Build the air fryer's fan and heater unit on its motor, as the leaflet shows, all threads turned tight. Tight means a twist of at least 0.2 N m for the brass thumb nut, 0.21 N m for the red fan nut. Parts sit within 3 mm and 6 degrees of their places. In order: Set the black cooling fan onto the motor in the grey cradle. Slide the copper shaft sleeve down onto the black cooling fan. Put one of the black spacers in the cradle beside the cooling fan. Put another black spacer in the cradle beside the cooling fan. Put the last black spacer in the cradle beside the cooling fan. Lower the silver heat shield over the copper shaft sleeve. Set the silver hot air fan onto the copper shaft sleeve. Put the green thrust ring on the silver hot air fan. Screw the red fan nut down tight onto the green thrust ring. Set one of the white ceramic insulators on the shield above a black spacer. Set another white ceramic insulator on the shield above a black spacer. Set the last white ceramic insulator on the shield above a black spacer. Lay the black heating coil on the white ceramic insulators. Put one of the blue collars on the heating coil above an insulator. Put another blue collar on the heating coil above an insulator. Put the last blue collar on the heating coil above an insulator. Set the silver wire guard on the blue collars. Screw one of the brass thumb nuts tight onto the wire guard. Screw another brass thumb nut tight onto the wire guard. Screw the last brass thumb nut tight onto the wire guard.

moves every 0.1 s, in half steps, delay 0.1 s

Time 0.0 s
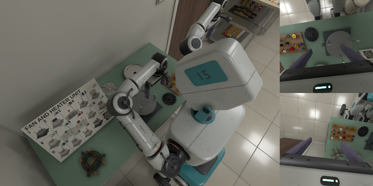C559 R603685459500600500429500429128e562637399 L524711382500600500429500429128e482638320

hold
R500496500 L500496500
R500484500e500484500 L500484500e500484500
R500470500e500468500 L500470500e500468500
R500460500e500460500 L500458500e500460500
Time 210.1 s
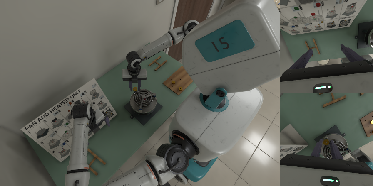C559 R494712385500600500599500514034e562627412 L447706313500600500571500571124e460641239

R500502500500390500500
R500500500500392500500
R500498500500392500500
R500500500500390500500
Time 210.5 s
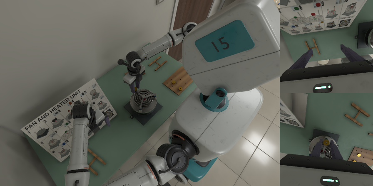C559 R494712385500600500555500583034e562631414 L447706313500600500571500571124e460641239

R500500500500390500500e500510504
R500500500500390500500
R500500500498390500500
R500502500500390500500
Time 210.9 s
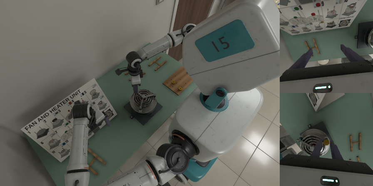C559 R494712385500600500474500597034e562634415 L447706313500600500571500571124e460641239

R498500500500390500500
R500500498500390500500
R500500500500392500500
R500500500500392500500e498506500
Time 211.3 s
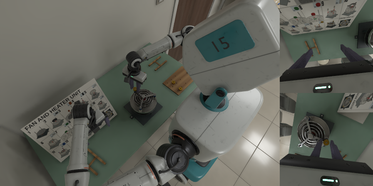C559 R494712385500600500406500535034e562638416 L447706313500600500571500571124e460641239

R500500500500390500500
R500500500500390500500
R500500500500390500500
R500500500500390500500
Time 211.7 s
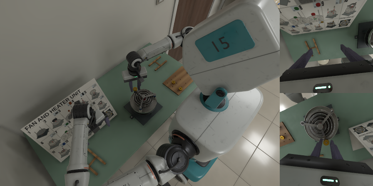C559 R494712385500600500412500453034e562640416 L447706313500600500571500571124e460641239

R500500500500390500500
R500500500500390500500
R500500502502398500466
R500500500502438500500
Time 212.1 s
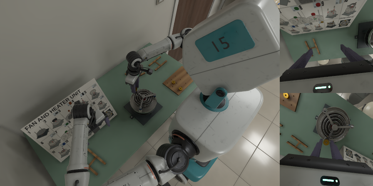C559 R494712385500600499467499406034e562641417 L447706313500600500571500571124e460641239

R500500498500480500500
hold
hold
hold
R500500500500546500500e500488498
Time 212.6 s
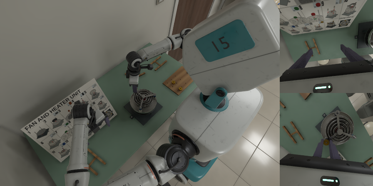C559 R494712385500600500494500400024e562642416 L447706313500600500571500571124e460641239

R500500500500594500500
R500500500500608500500
R500500500500610500500
R500500500500610500500
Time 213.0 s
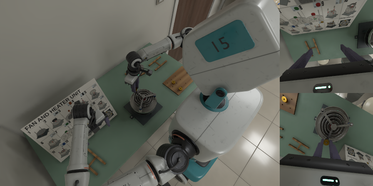C559 R494712385500600500434500425024e562639416 L447706313500600500571500571124e460641239

R500500500500610500500
R500500500500610500500
R500500500500610500500
R500500500500610500500
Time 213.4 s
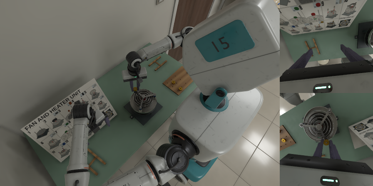C559 R494712385500600500400500501024e562638416 L447706313500600500571500571124e460641239

R500500500500610500500e502484498
R500500500500610500500
R500500500500608500500
R500500500500610500500
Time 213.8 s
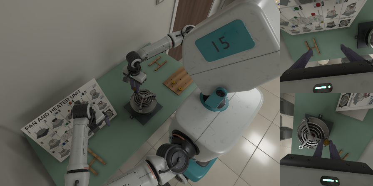C559 R494712385500600500427500568024e562636415 L447706313500600500571500571124e460641239

R500500500500610500500
R500500500500610500500
R500500500500610500500
R500500500500610500500e499478492
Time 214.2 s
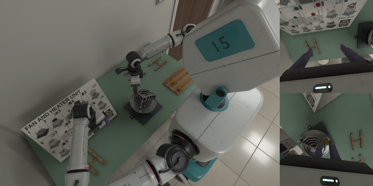C559 R494712385500600500513500599024e562633414 L447706313500600500571500571124e460641239

R500500500500610500500
R500500500500610500500
R500500500500608500500
R500500500500608500500
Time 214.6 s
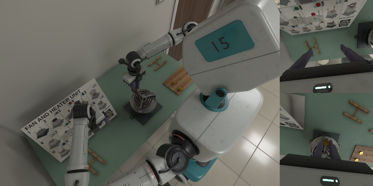C559 R494712385500600500583500556024e562629413 L447706313500600500571500571124e460641239

R500500500500610500500
R500500500500610500500
R500500500500610500500
R500500500500610500500
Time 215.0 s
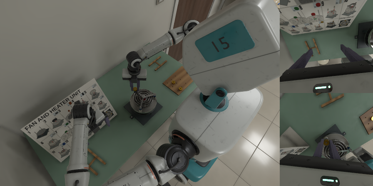C559 R494712385500600500597500476024e562625411 L447706313500600500571500571124e460641239

R500500500500602500510
R500500500500564500500
hold
hold
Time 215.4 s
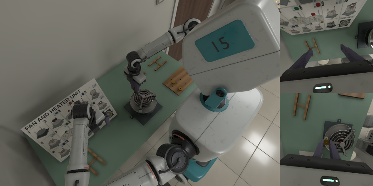C559 R494712385500600500567500425024e561623410 L447706313500600500571500571124e460641239

hold
hold
R500500500500492500500
R500502500500454500500
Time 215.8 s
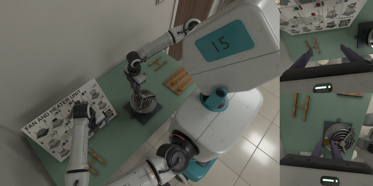C559 R494712385500600500567500426034e561623410 L447706313500600500571500571124e460641239

R500502500500412500500
R500500500500394500500
R500500500500390500500
R500500500500390500500
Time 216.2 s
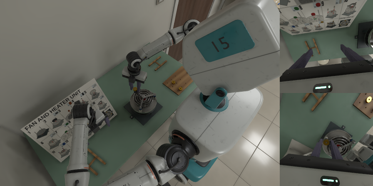C559 R494713385500600500596500472034e562626411 L447706313500600500571500571124e460641239

R500500500500390500500
R500500502500390500500e500510504
R500500500500390500500
R500500500500390500500
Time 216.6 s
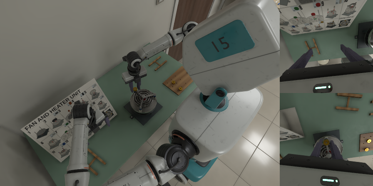C559 R494713385500600500584500554034e562630413 L447706313500600500571500571124e460641239

R500500500500390500500
R500500500500392500500
R500500500500392500500
R500500500500390500500
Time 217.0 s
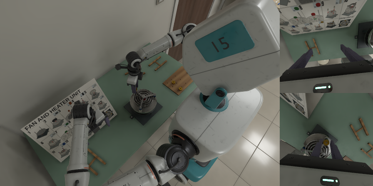C559 R494713385500600500505500600034e562634414 L447706313500600500571500571124e460641239

R500500500500390500500
R500500500500390500500
R500500500498390500500
R500500500500390500500e500506502
